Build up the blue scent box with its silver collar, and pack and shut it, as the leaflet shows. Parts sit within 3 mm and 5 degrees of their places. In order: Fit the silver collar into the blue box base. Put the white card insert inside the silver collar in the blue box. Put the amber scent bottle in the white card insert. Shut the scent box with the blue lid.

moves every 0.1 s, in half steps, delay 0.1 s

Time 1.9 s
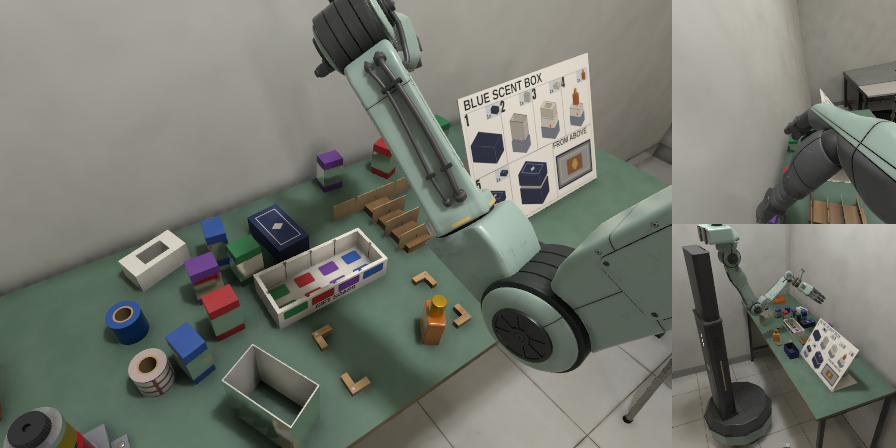C545 R510576416467564570588493547115t519487648i527625649m505626650r484626645e551590304

hold
R499502496500496498500t500503501i500496501m500496500r500496500
R496504489501490494500t500507501i500493501m500493500r500493500
R494506479502484488500t500510501i500490501m500490500r500490500
R491508470503476484500t500506500i500496500m500495500r500495500
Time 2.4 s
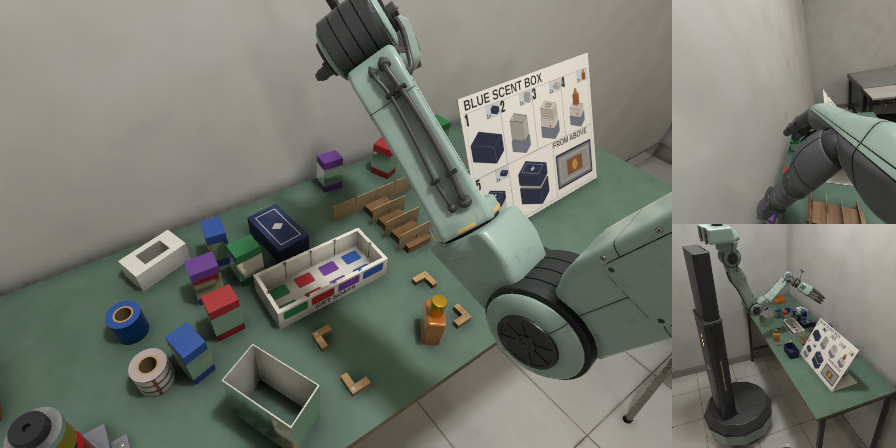C545 R509577415466564569585490552109t520492649i527619650m505621650r484621645e552591303

R490510468503472482500t500504500i500497500m500495500r500495500
R490512468504470480500t500501500i500501500m500499500r500497500
R488512465502468480500t500510501i500495500m500496500r500497500
R488512465502470480500t500502500i500500499m500498500
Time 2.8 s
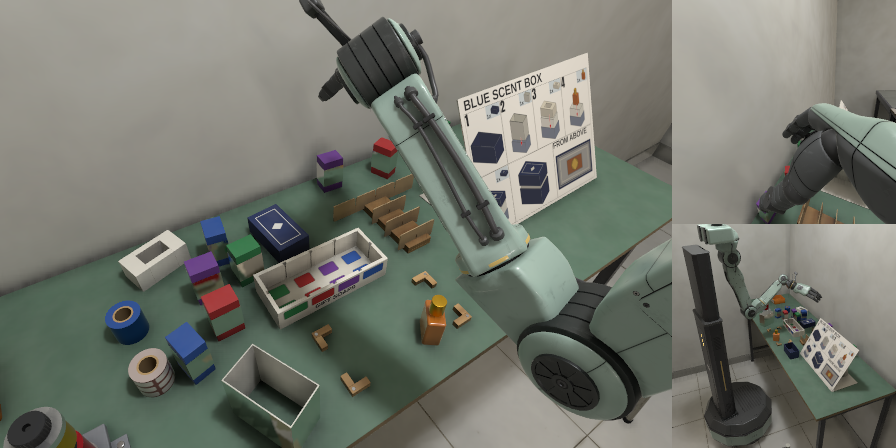C545 R507580407461568562569477568099t520498649i527616650m505615650r484614645e559594295

R488512465503470482500t500501500i500501500m500499500
R488512465503470482500t500497499i500501500m500499500
R488510467504470480500i500498500
R488512467502468480500
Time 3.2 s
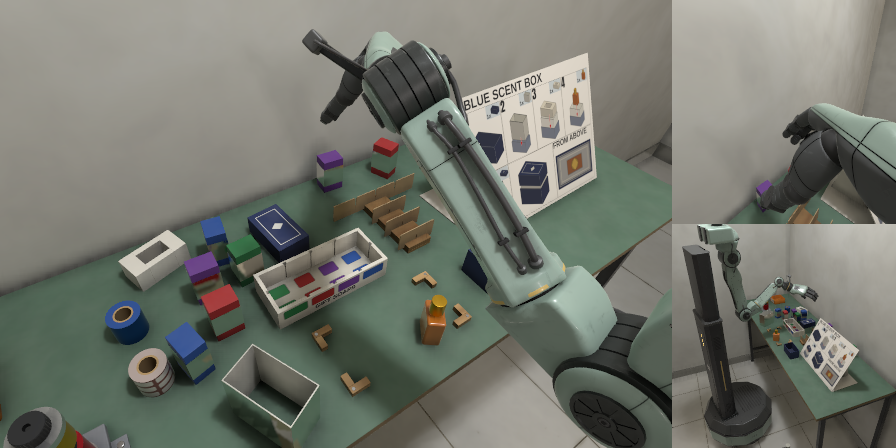C545 R504582399459573554547467581095t520500649i527615650m505613650r484614645e566596288

R488512465501468482500
R488512465503470482500
R486512465504470480500
R486512465502470480500
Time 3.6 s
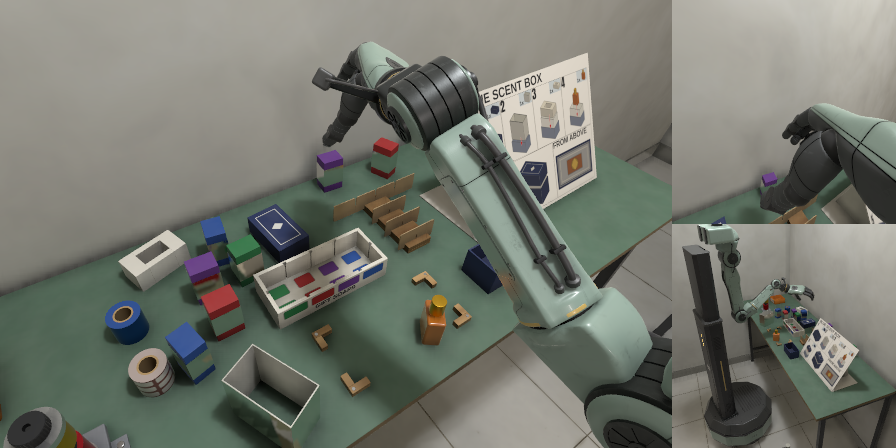C545 R501585391459579546521459589094t520500648i527612650m505613650r484614645e571597282

R488512467501470482500
R488512467503468482500
R488510465505468483500
R488512463503468484500
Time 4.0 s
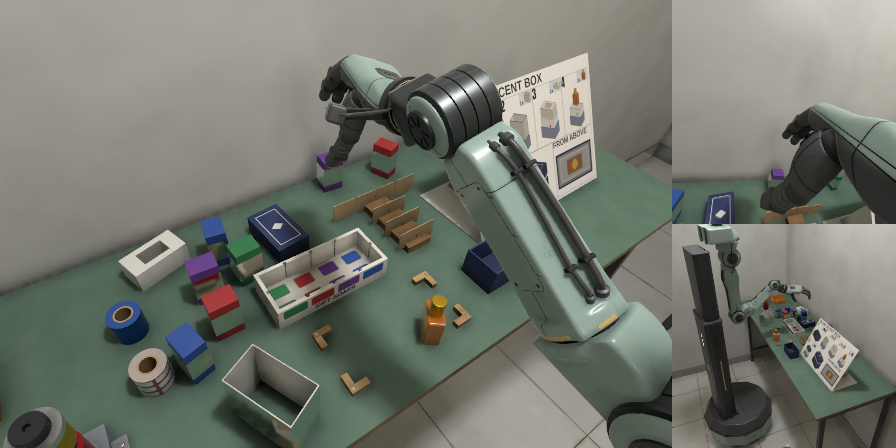C545 R498588383461584538493456589094t520500648i527612650m505613650r484614645e575597278

R487514461503468484500
R486512463505468485500
R488514463505468485500
R489514461505468485500
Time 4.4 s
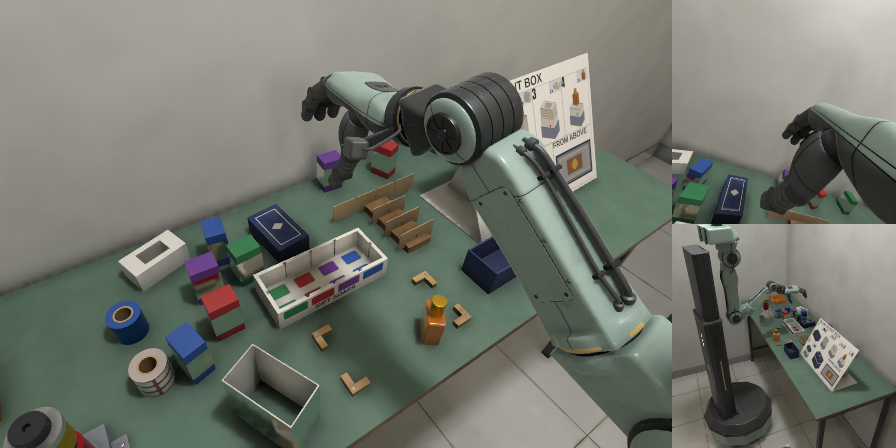C545 R495591374463587532466455583094t520500648i527612650m505613650r484614645e577597274

R489514461504468487500
R489514461506466487500
R491514460506466487500
R491514460504466489500
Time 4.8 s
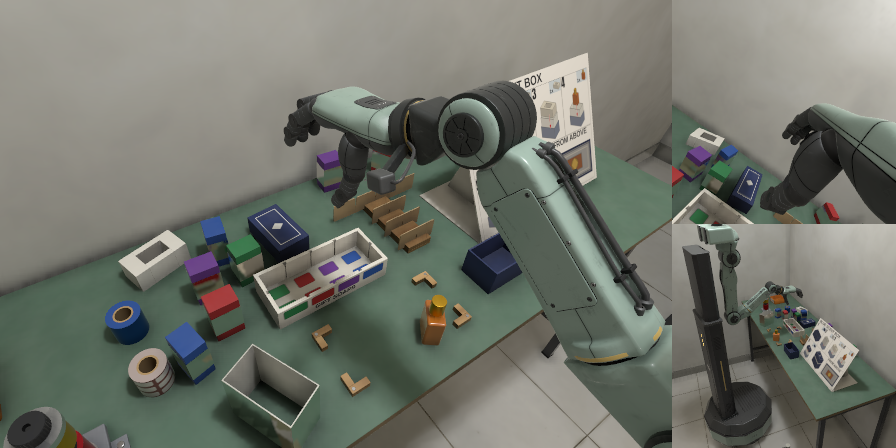C545 R493594365466590527441457568094t520500648i527612650m505613650r484614645e579597271

R489514459504466489500
R489514459506466489500
R491516460506466491500
R491516458506466491500
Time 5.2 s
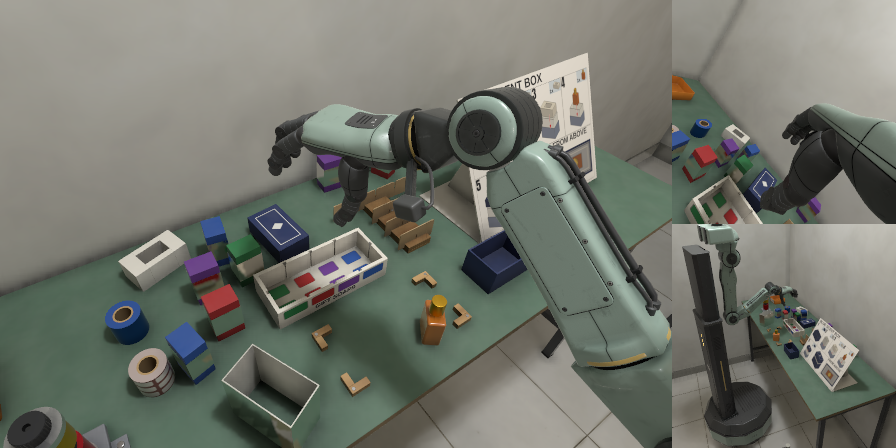C545 R491597355467592523422460548094t520500648i527612650m505613650r484614645e580597270

R491516458506466491500
R493516458505466493500
R493516458505464493500
R493516458505464493500
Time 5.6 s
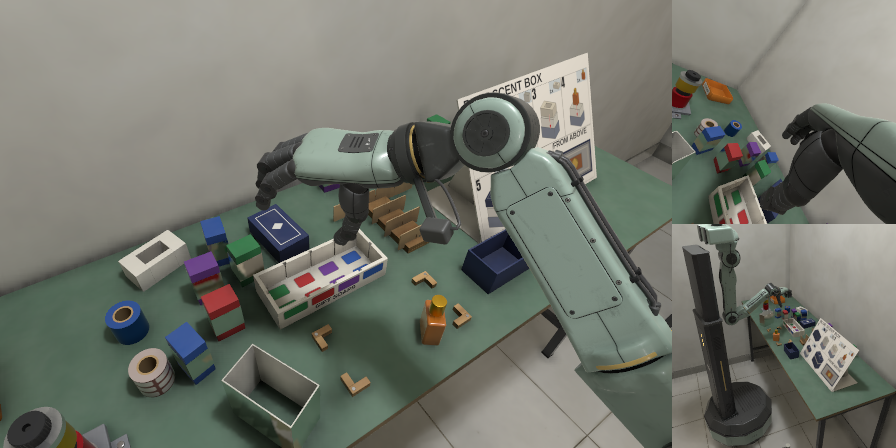C545 R489601346467593519410463523094t520500648i527612650m505613650r484614645e581596269

R491516458505466495500
R491516458505464495500
R493516458505464495500
R495516458505464497500
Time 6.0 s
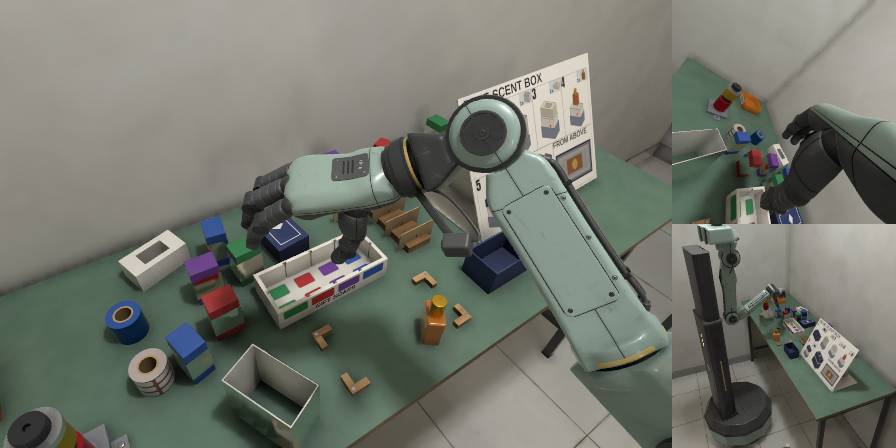C545 R487605336467593515406467495094t520500648i527612650m505613650r484614645e580597270

R494514456505464497500
R493514458505466497500
R493516458505466497500
R494516456505464497500
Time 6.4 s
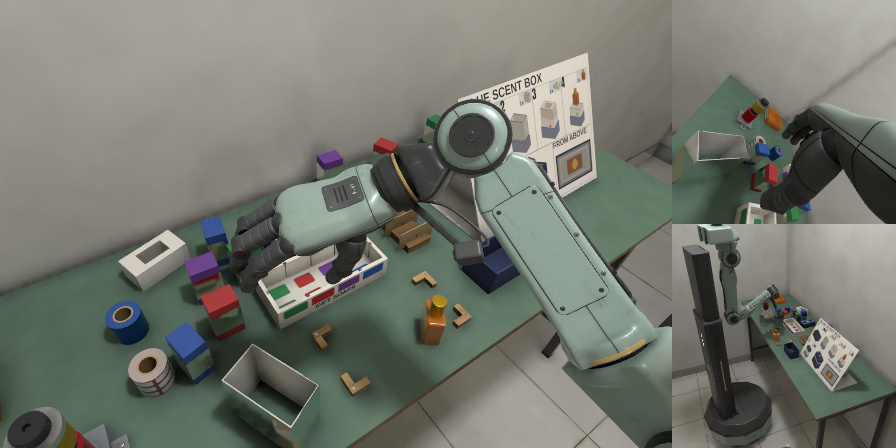C545 R486608326466593510410470469094t520500648i527612650m505613650r484614645e579597271

R494516456505464495500
R493516458505464495500
R493516458505464497500
R493516458505464497500
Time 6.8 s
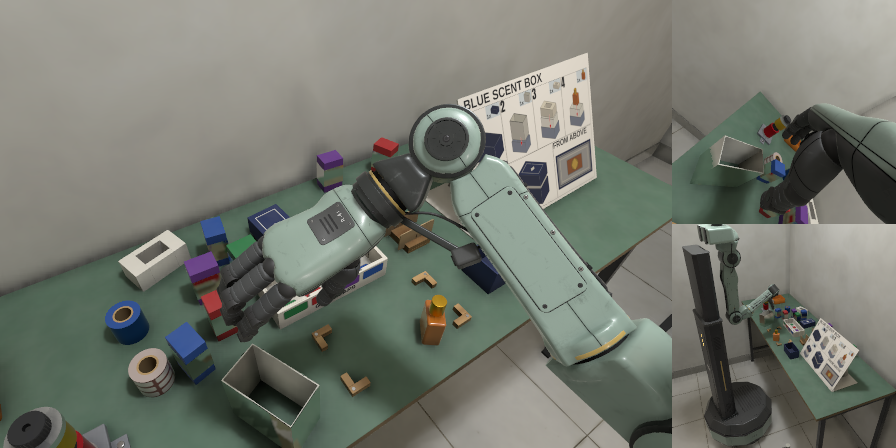C545 R485612316466594505422475443094t520500648i527612650m505613650r484614645e578597274

R494514456507466497500
R494514456505466497500
R493516460505468497500
R494516466504470499500
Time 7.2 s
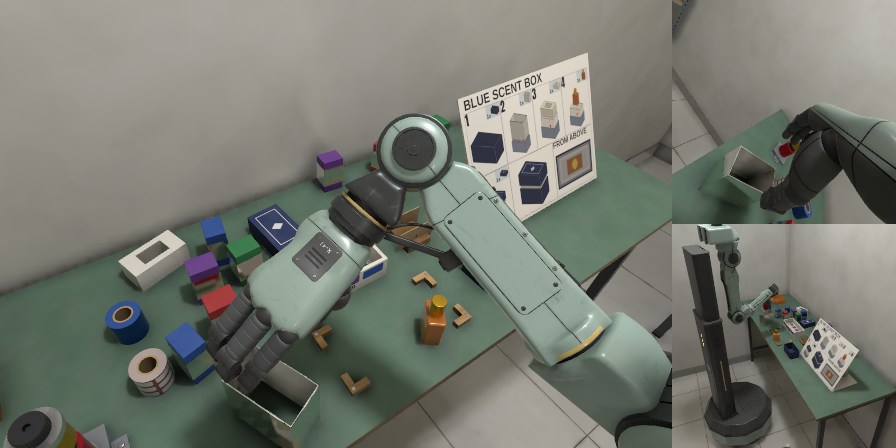C545 R484615306468595501439480423094t520500648i527612650m505613650r484614645e575597277

R496520475502478498500
R498526487500490498500
R499520494500496500500
R500508498
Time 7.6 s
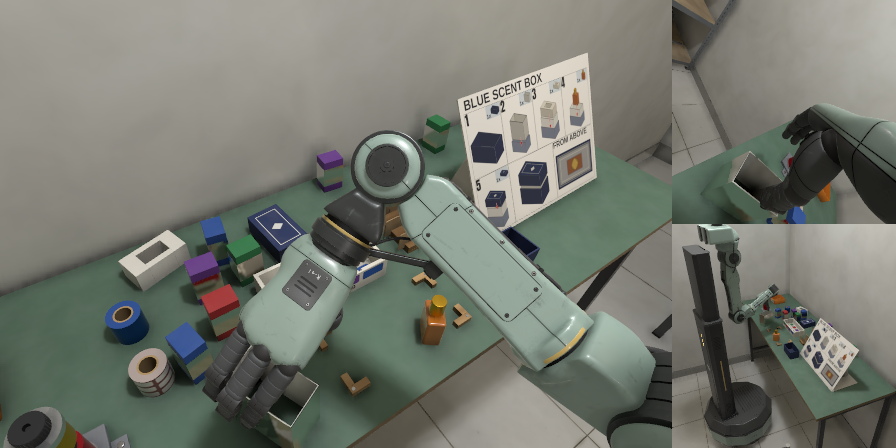C545 R483620301469595499450483415094t520500648i527612650m505613650r484614645e574597278

hold
hold
R499502504t500502500
R495510515t500505500i500496500m500496500r500496500
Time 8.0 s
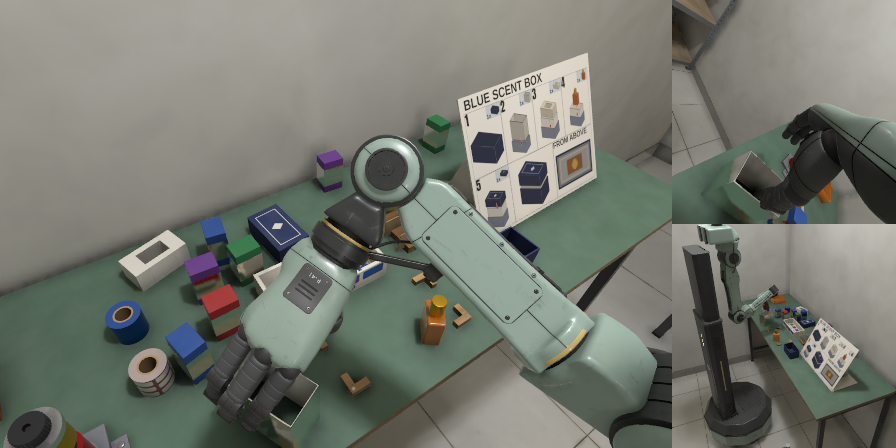C545 R483621301469595499450482415094t520500648i527612650m505613650r484614645e574597278

R489520526t500507500i500495500m500495500r500495500
R490540523500502500500t500506500i500495500m500495500r500495500
R494556511t500506500i500495500m500495500r500495500
R500562502t500506500i500495500m500495500r500495500
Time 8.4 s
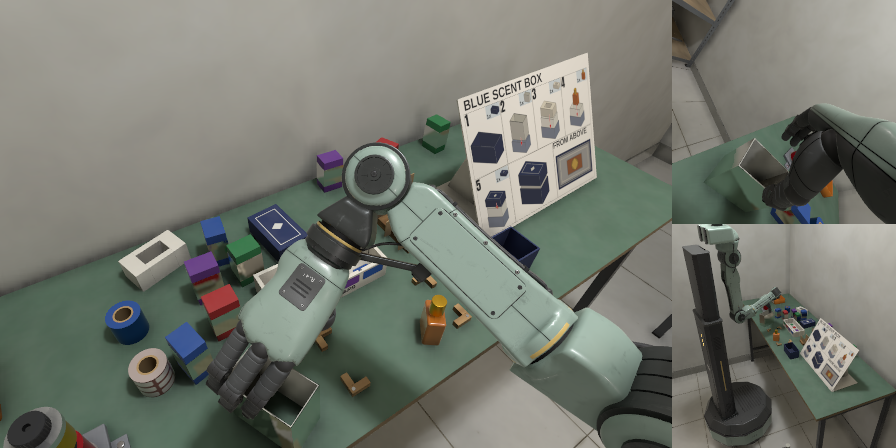C545 R481628306469595498450482415082t520506648i527607650m505608650r484609645e572597280

R502560498t500505500i500495500m500495500r500495500
R502548498t500505500i500495500m500495500r500495500
R500534500t500505500i500495500m500495500r500495500
R500518502t500505500i500495500m500495500r500495500
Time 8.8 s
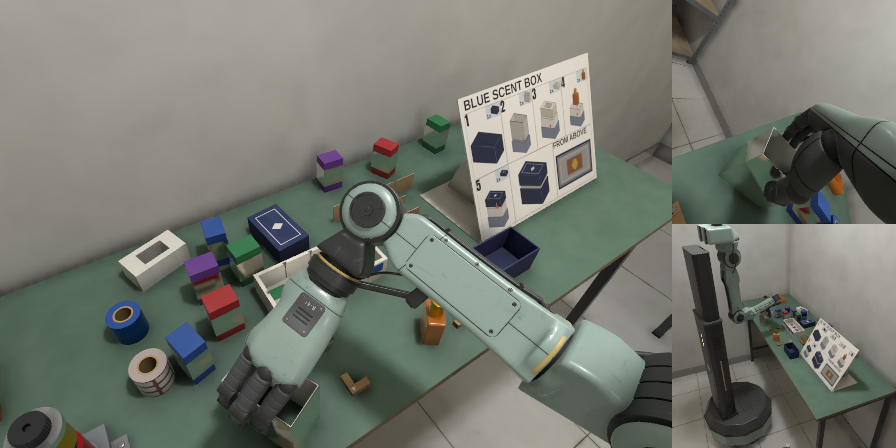C545 R481640305469595499450482415070t520513648i527601650m505601650r484602645e574597278

Rt500504500i500495500m500495500r500495500
Rt500504500i500495500m500495500r500495500
Rt500499500i500495500m500495500r500495500
Rt500501500i500499500m499500500r500494500
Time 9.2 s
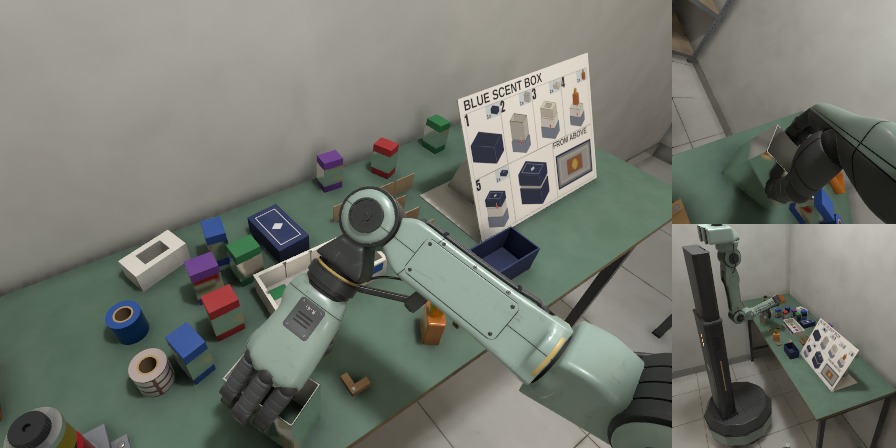C545 R481641306469595499450482415062t520515648i527596650m505596650r484597645e574597278

Rt500506500i500499500r500499500
Rt500512500i500498500m500500499
Ri500496499m501498499r500498500
Ri500493499m501496499r500497500
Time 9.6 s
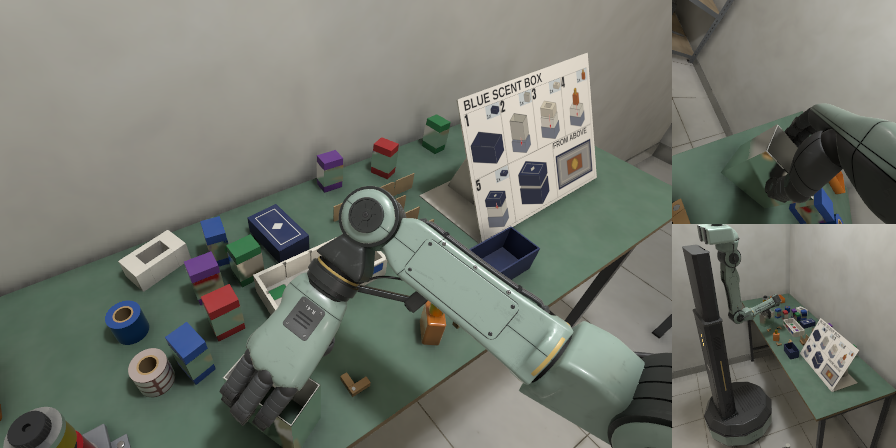C545 R481641306469595499450482415060t520517649i527596650m505596650r484596646e574597278

hold
Rt500510499
Rm500497500
R500498500
R500482500
R500458500
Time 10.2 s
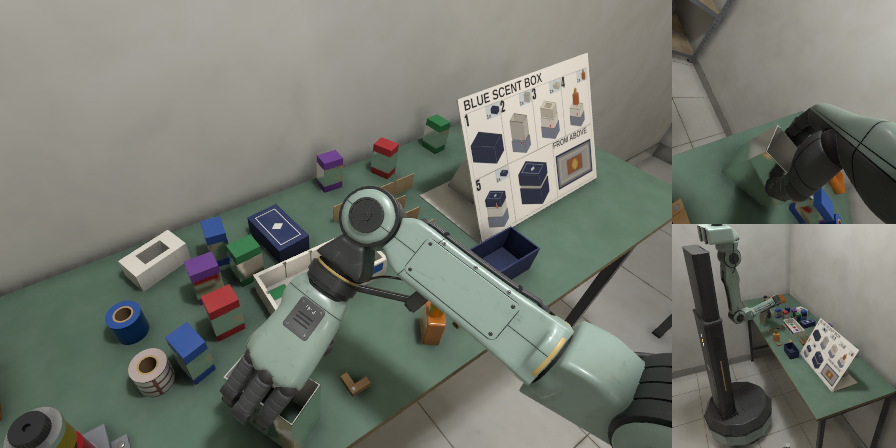C545 R481641306469595499450483415059t520517649i527594650m505595650r484595646e574597278

R500432500
R502414500
R507406505498504498500
R516410513498510498500
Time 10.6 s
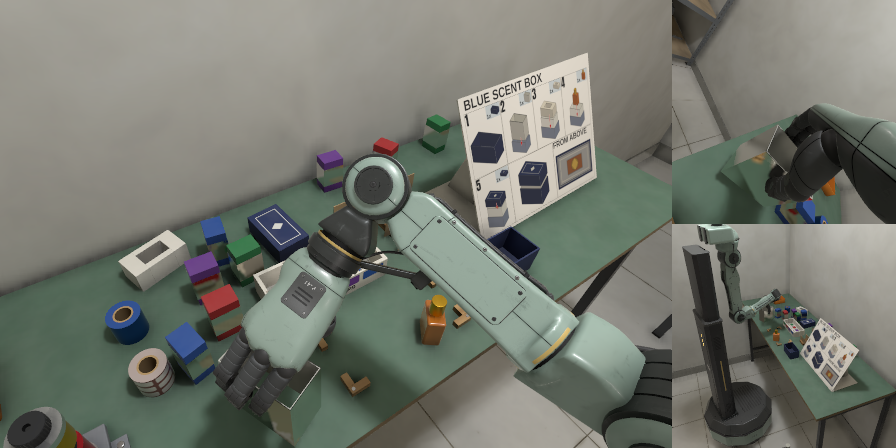C545 R481627306469595499450483415059t520517649i527594650m505595650r484595646e573597279

R534434526496520497500
R552462538495530495500
R560484541495534493500
R560498541495534493500
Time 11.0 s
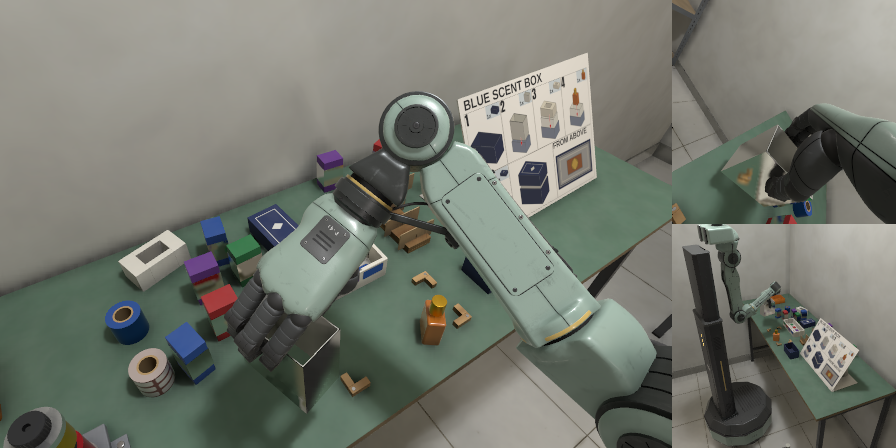C545 R489612311471596502437482424059t520517649i527594650m505595650r484595646e573597279

R557502543495534493500
R557504543497536491500
R559504543497536491500
R559502543497534493500
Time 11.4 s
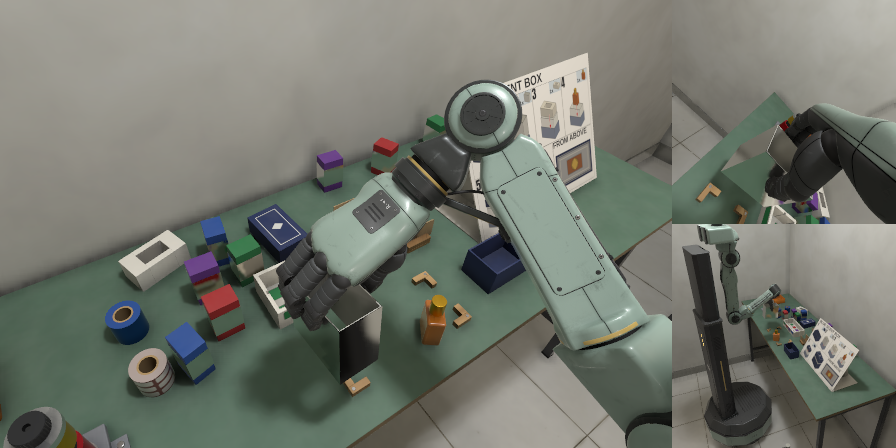C545 R502612321476597505419483444059t520517649i527594650m505595650r484595646e578597273

R560502541497534493500
R559502543497536493500
R559502543497536493500
R559502543499534494500
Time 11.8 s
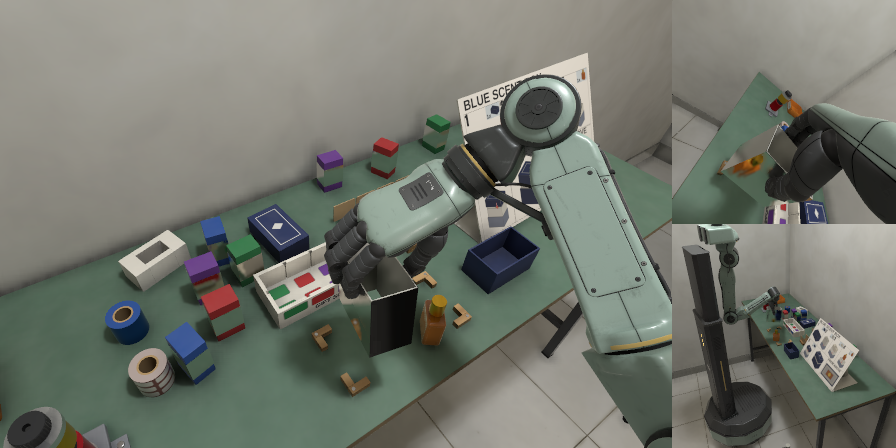C545 R515612331482598508406485468059t520517649i527594650m505595650r484595646e578596268

R559502543499534494500
R559504543499536494500
R559504543499536494500
R559502543501536494500
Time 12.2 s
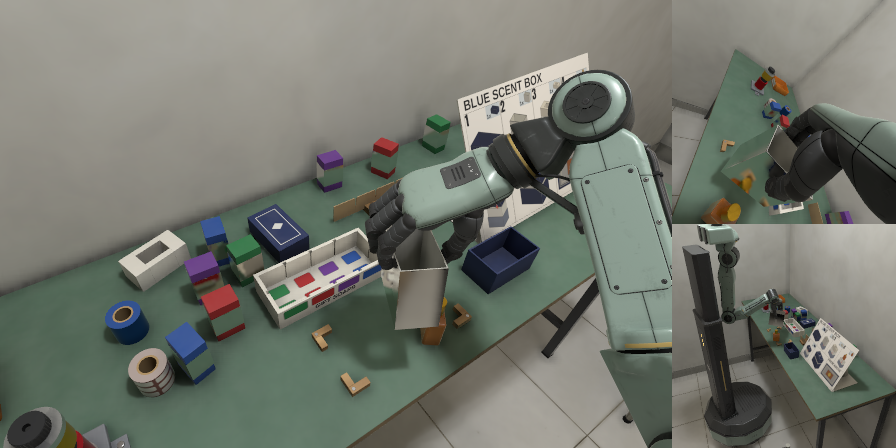C545 R528612340488599510401488495059t520517649i527594650m505595650r484595646e577596265

R559502545501536494500
R559502543501534494500
R559502543503534494500
R559502543503536494500
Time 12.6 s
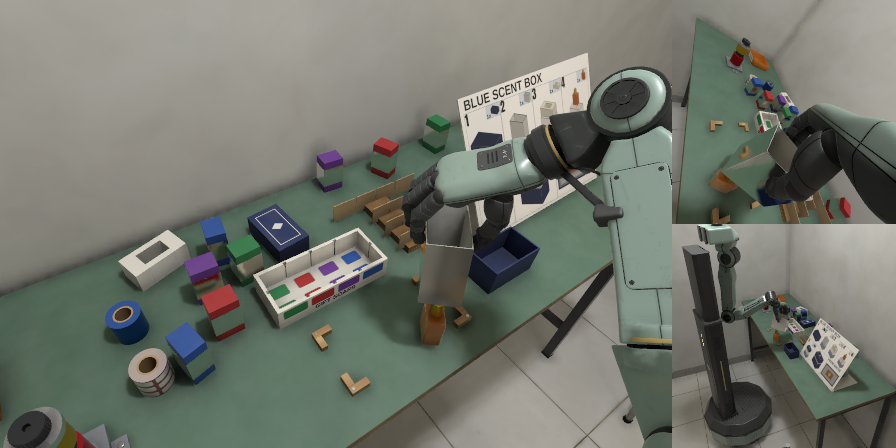C545 R542612350494599512403492521059t520517649i527594650m505595650r484595646e575596265

R559504543503536494500
R559502543505536495500
R559502543505536497500
R559502545505536497500
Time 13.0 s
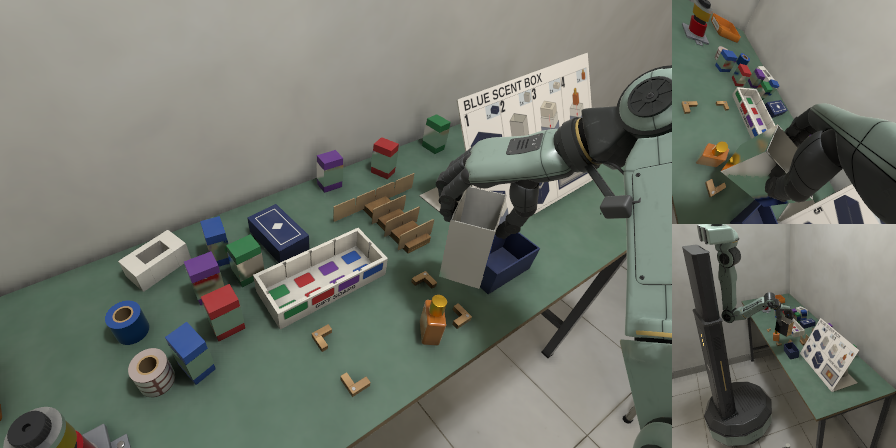C545 R555612360501599515412493546059t520517649i527594650m505595650r484595646e573596266

R559502545505536495500
R559502543505534495500
R559504543505534495500
R555510543505534497500t499511499m499498500r501497499
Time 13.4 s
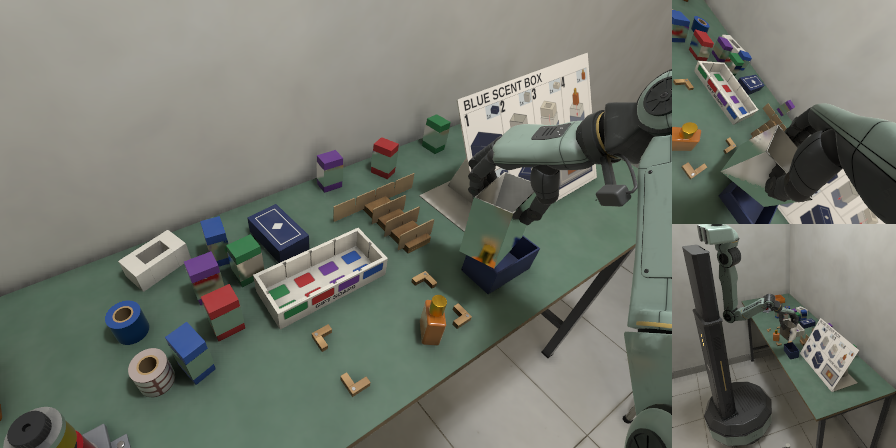C545 R568612370507598517427493568059t520517649i527594650m505595650r484595646e573597268

R545526535503528496500
R532542524503520496500
R518542513
R506534503
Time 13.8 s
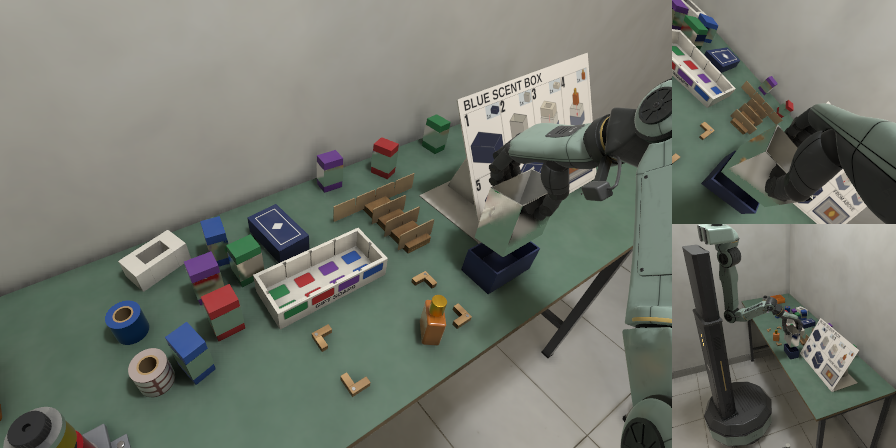C545 R578617377512598517443493582059t520517649i527594650m504595650r484595645e573597269

R500520498
hold
hold
hold
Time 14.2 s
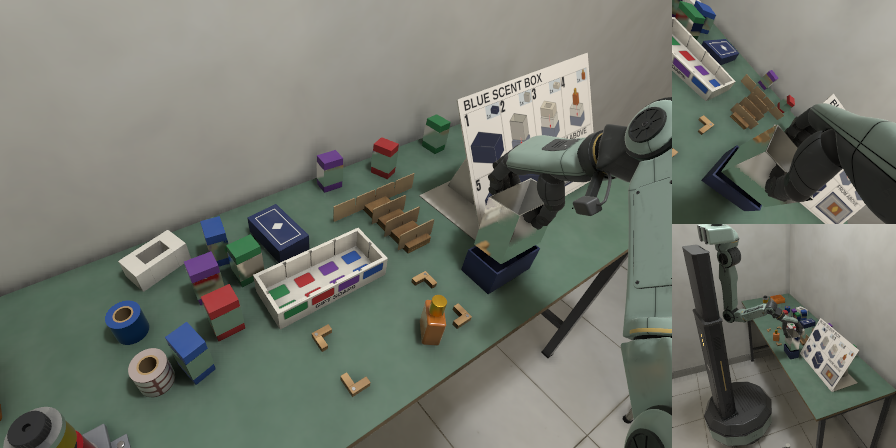C545 R579622378513598517443493582059t520517649i527594650m504595650r484595645e572596267

R498508500500502498500
R496514499498502498500
R498514498
R500512500
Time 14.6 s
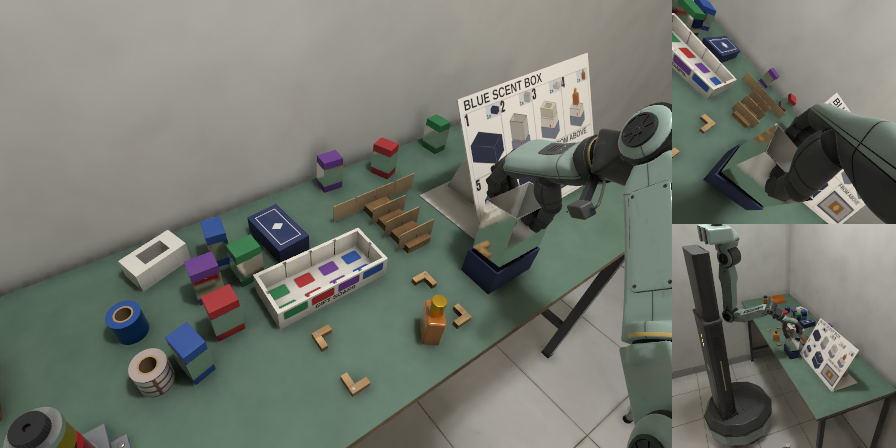C545 R578624377514598517444494583059t520517649i527594650m504595650r484595645e572596266

R501508506
R502502511
R502504502506500499500
R501508492510500500500
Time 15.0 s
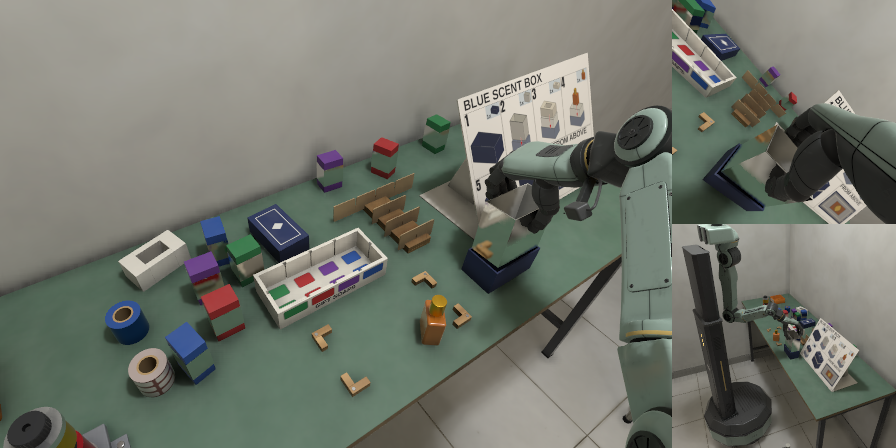C545 R579625379514597517444493583059t520517649i527594650m504595650r484595645e572596267

R501510486512500500500
R501510486512500500500
R499514492
R499516496504500501500
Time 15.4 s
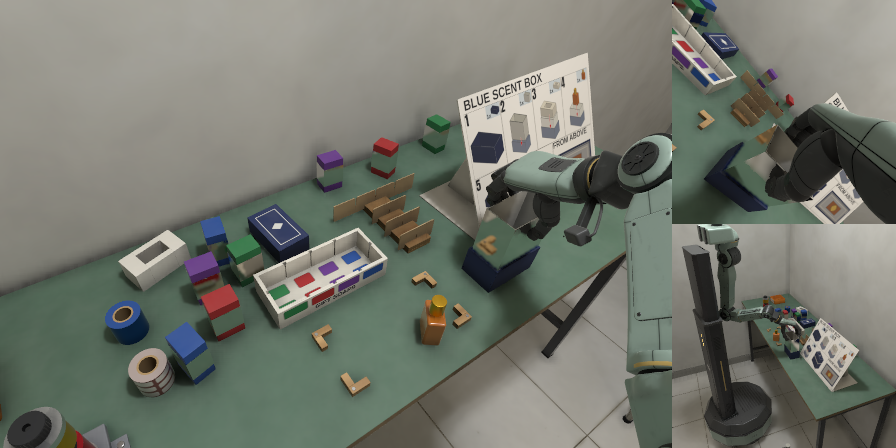C545 R579628376514596526444486582059t520517649i527594650m504595650r484595645e570595260

R498522498
R500526498
R500528498
R500530498
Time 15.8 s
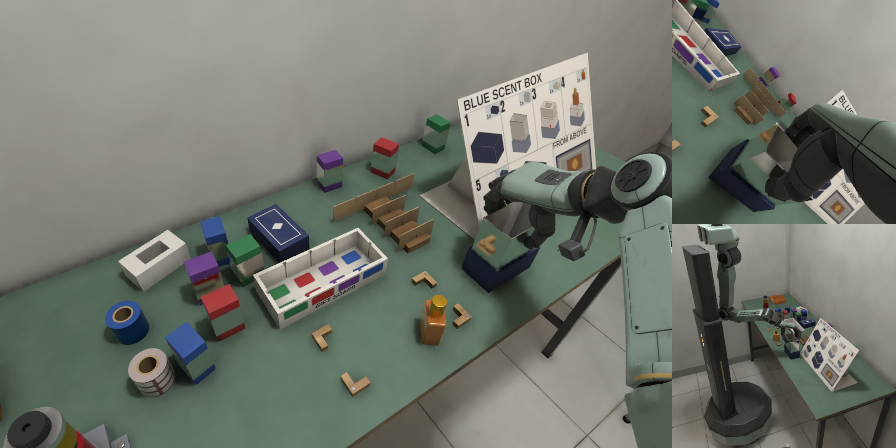C545 R579633376514595527444485582059t520517649i527594650m504595650r484595645e569595257

R500530500
R500528500
R500520500
R500510500
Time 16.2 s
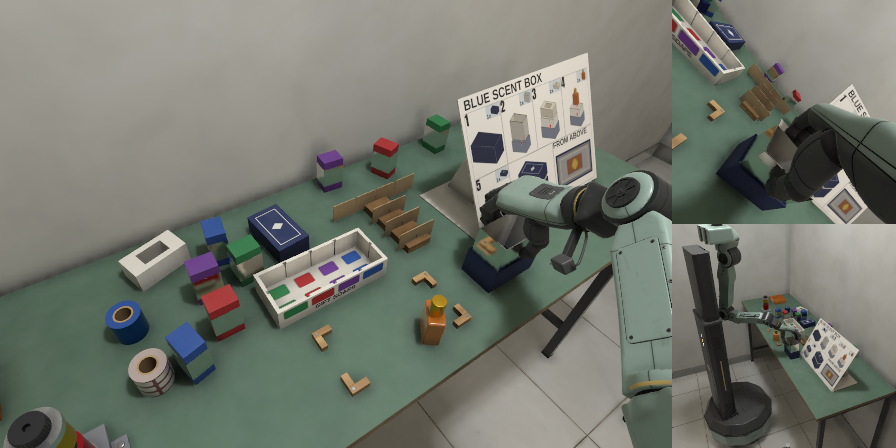C545 R579639376513596526444485582059t520517649i527594650m504595650r484595645e569595256

R500504500
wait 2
Rt499508499i500496500r500499500
R498498500t500503500i500499500m500499500
Rt500499500i500501500m500501500r500501500
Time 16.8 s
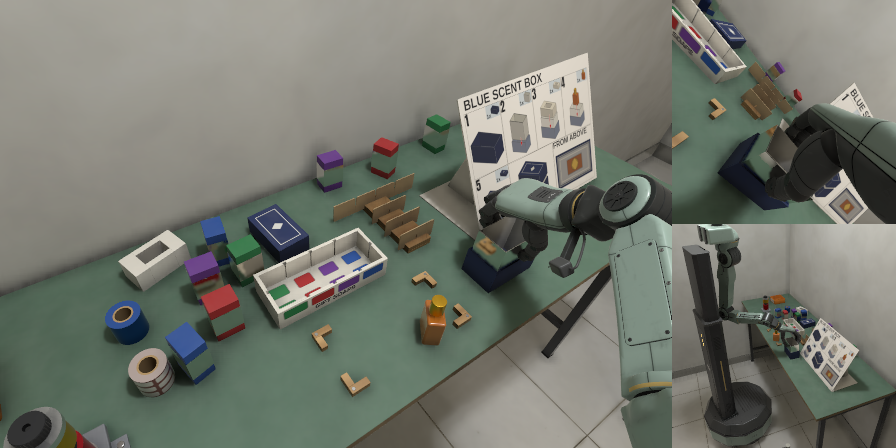C545 R579640376514595527444485581059t520516649i527594650m504595650r484595645e569595256

hold
Ri500501500m500501500r500501500
Rt500499500i500501500m500502500r500501500
Rt500497500i500503500m500503500r500503500
Rt500493500i500507500m500507500r500507500
Rt499493500i500508500m501507500r500508500
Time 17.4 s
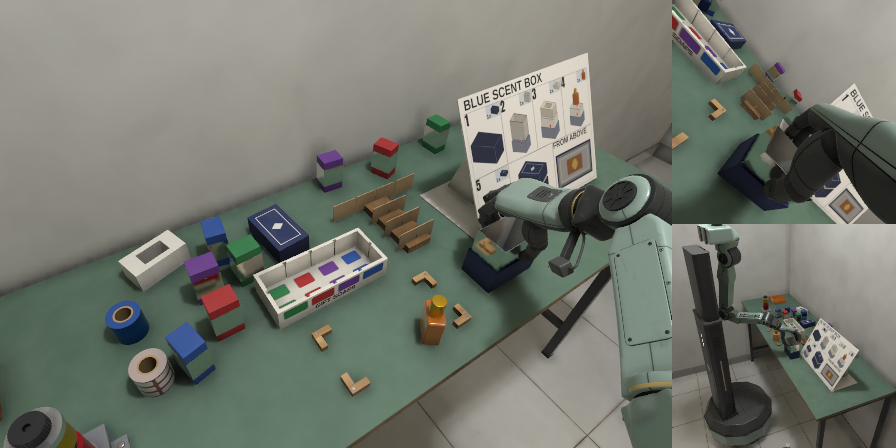C545 R579640376514595527444485581066t520513649i527598650m504598650r484598645e569595256

hold
R500490500t499500500i500501500m501501500r500502500
R500472500t500499499i500502500m500502500r500502500
R494450501
